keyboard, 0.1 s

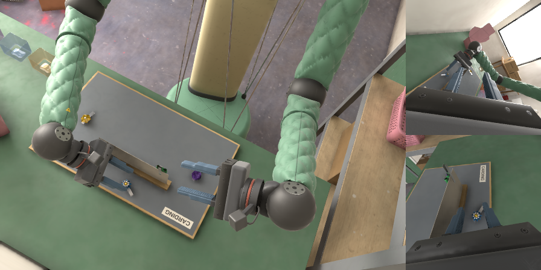R -72 844 296, 76 63 -17, -22 1 -98, 42. L 68 617 225, -89 33 32, 4 -64 77, 45. Camera 1749, 14 87 46, 99 -16 0

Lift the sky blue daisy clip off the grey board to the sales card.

R> f4 q1
